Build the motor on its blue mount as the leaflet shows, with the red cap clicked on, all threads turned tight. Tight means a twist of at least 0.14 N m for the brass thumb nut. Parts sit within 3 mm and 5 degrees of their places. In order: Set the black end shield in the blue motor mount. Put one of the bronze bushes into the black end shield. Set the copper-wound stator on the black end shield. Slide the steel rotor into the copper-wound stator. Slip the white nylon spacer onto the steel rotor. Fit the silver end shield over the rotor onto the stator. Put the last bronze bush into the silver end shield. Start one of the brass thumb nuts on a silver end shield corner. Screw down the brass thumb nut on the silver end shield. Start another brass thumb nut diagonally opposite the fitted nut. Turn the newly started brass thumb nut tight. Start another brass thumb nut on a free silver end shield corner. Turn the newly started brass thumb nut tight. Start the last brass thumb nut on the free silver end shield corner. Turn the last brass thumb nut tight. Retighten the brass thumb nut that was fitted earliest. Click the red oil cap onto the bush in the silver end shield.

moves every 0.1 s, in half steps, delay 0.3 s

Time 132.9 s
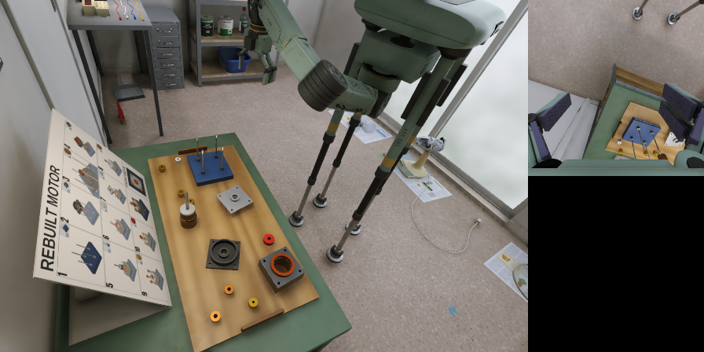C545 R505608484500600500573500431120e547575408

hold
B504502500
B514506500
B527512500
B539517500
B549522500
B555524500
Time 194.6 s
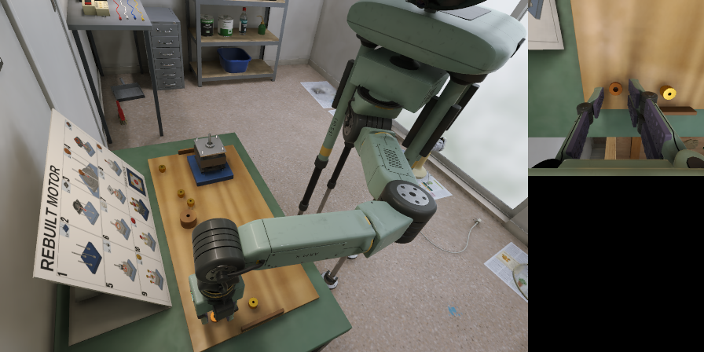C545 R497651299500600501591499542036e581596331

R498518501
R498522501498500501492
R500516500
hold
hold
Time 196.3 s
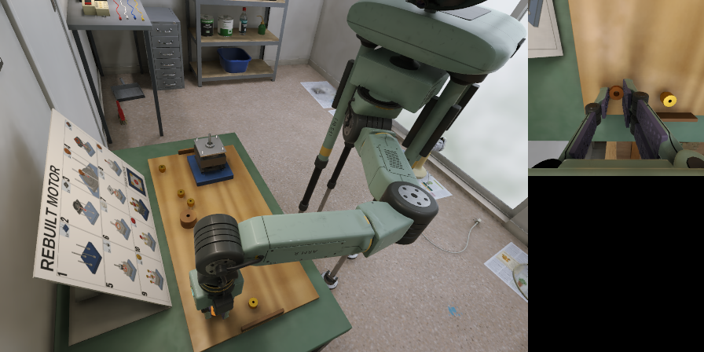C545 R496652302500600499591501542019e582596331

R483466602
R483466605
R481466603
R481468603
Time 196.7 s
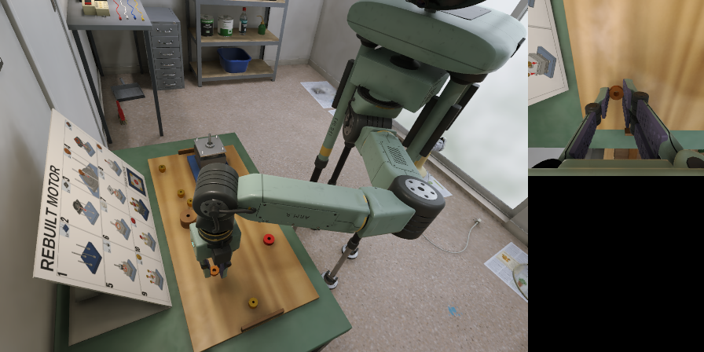C545 R493644323500600499591501542019e582593332

R483466605
R483468602
R483466602
R483466605
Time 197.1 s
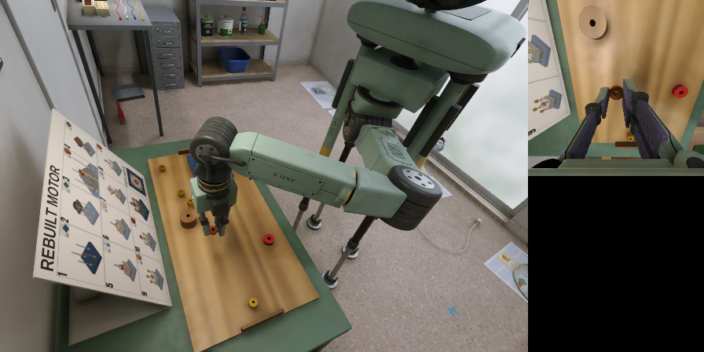C545 R489637344500600499591501542019e578588333

R483466605
R483466605
R483468602
R481468603
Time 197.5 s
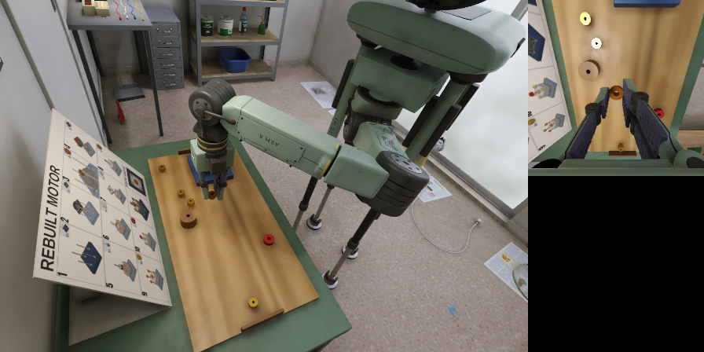C545 R485630366500600499591501542019e569582336

R483466602
R483466602
R483468598
R485474591
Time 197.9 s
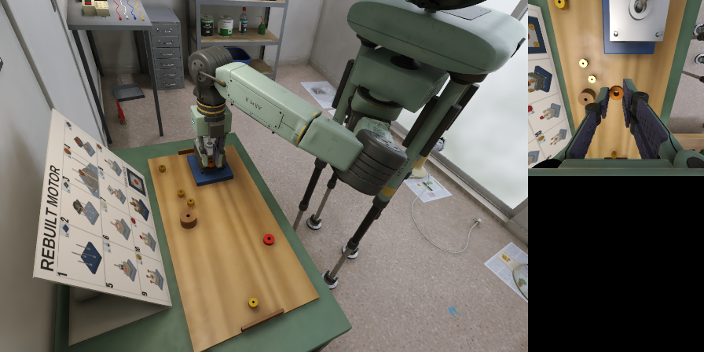C545 R482623385500600499591501542019e558576343

R491488566
R494504538
R495512515
hold
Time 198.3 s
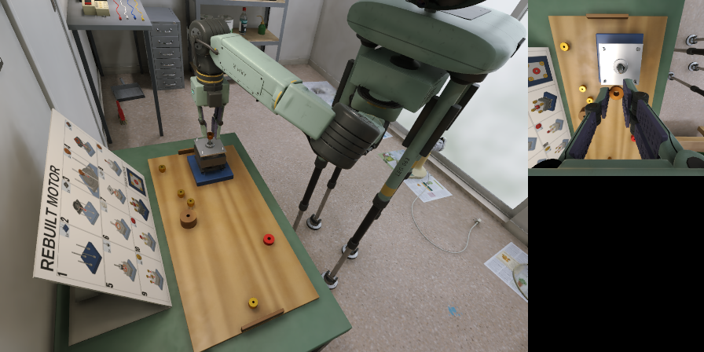C545 R478616409500600499591500542019e546570352

hold
R502500499
hold
hold
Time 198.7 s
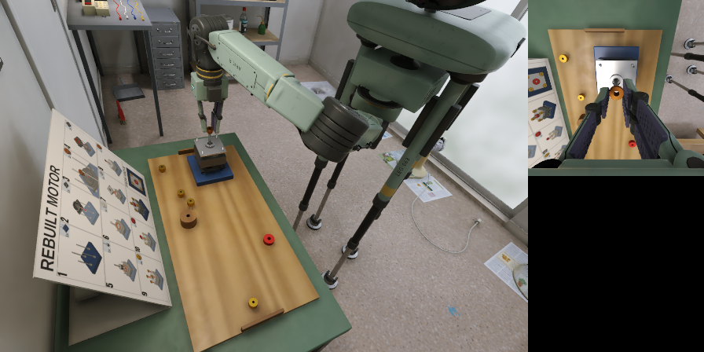C545 R477617414500600499591500542019e543570354

hold
R499502498
R497504499
R499508498
R500510500
R500512500
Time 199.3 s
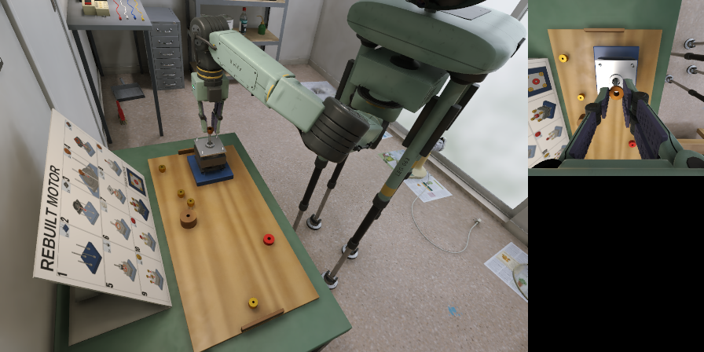C545 R477617414500600499591500542019e543570354

R500512500
R500512500
R500512500
R500512500
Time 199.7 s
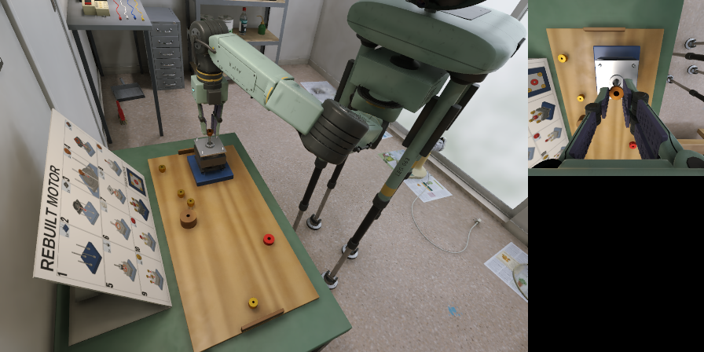C545 R477619414500600499591500542019e543571353

R500512500
R502512499
R502512499
R500510500
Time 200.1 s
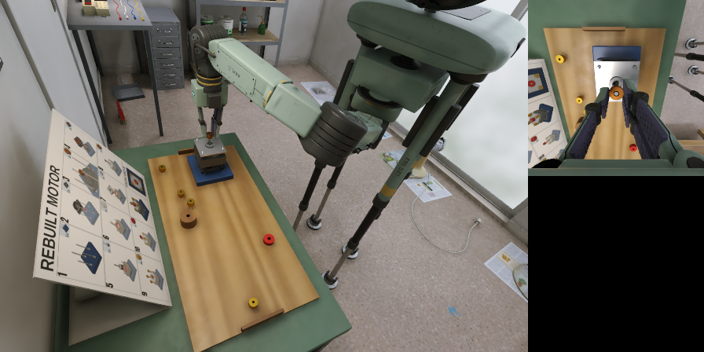C545 R477622414500600499591500542019e543572353

R500510500
R500512500
R500512500
R500512500
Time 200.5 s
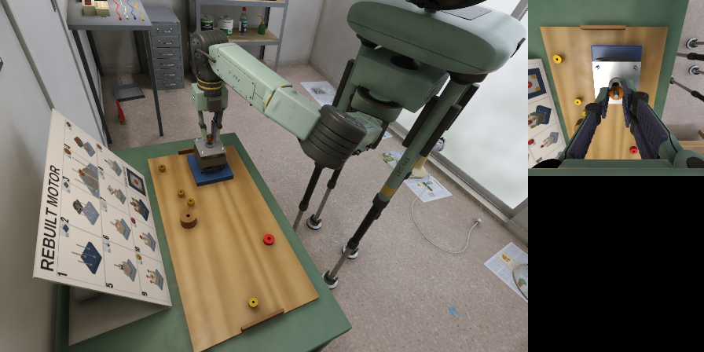C545 R477624413500600499591500542019e543573352

R500510500
R500508500
hold
hold
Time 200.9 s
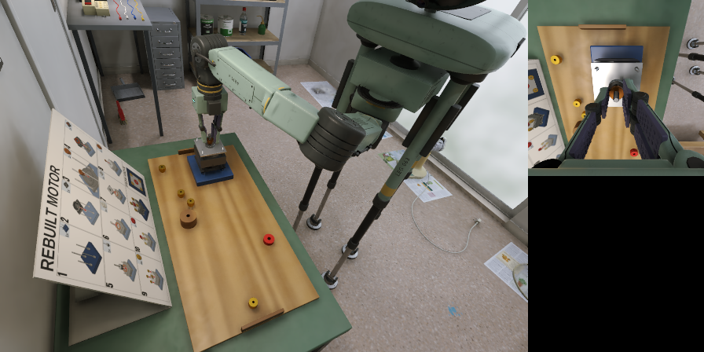C545 R477627414500600499591500542019e542574352

hold
R500504500
R500510500500500500510
R500510500500500500508
hold
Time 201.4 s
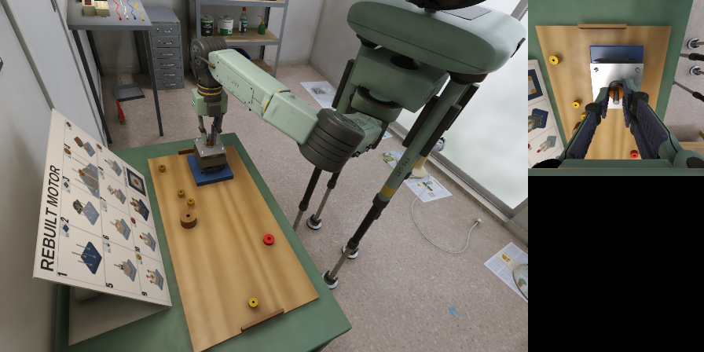C545 R477628414500600499591500542019e542575352

hold
hold
hold
R500472500
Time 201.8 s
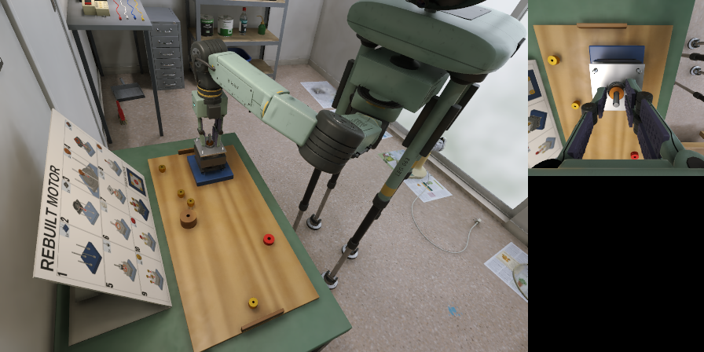C545 R477629413500600499591501542027e542575352

R499446498500496500508
R494428487500480500500
R486432471500460500500
R471472445500444500500
R460522424500434500500
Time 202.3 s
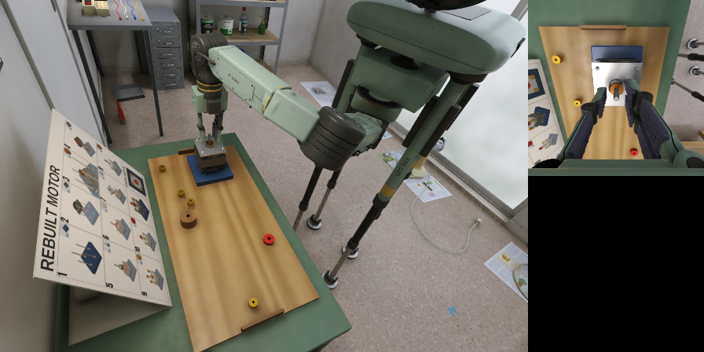C545 R477624413500600499590501543028e543573352

R456552414500430500500e506522484
R457558416500430500500e496546479
R462566427500430500500e494552480
R466580434500430500500e496544483
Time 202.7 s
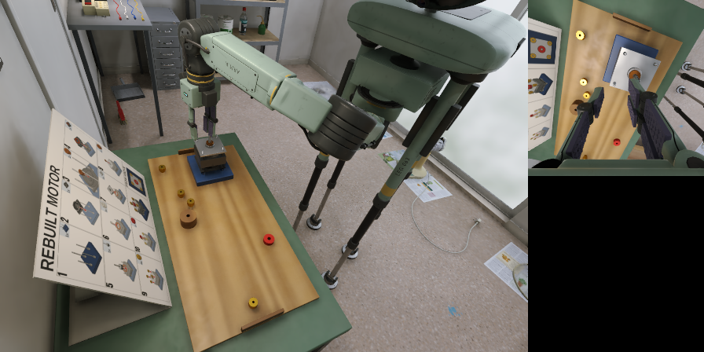C545 R471618403500600500568500573036e545569353

R474590450498432501500e498536487
R481592464498434501500
R490578481498448501500
R497558492498464501500
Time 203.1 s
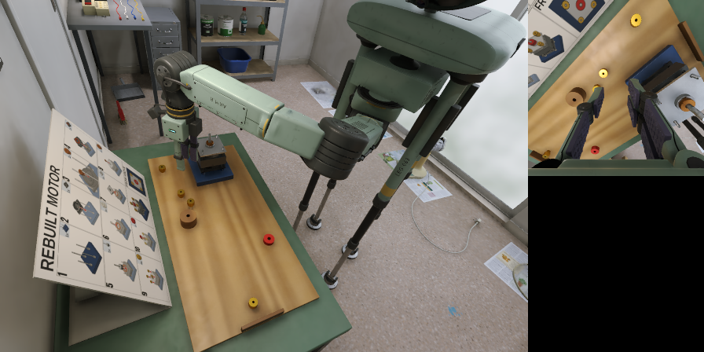C545 R463632387501600500524499597036e544578349

R500528500499482503500
R500508500
hold
R500500500500500500500
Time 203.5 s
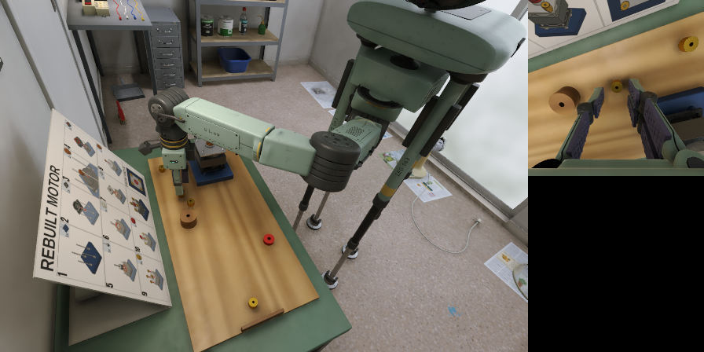C545 R461648382501600500485500599036e544584347

hold
R500502500
R501514502
R499528503500500500492
R499524503
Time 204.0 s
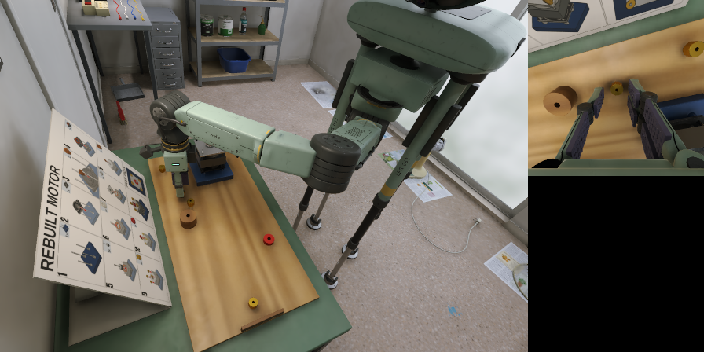C545 R461649382500600500482500598036e544584347

R500514500
hold
hold
R500500500500500500484
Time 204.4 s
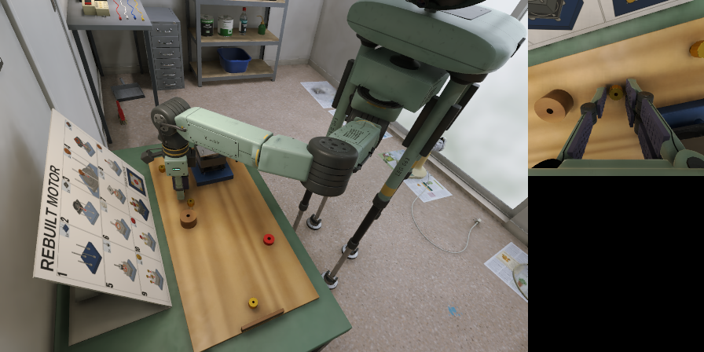C545 R461654382500600500482500598028e543586347

hold
hold
hold
hold
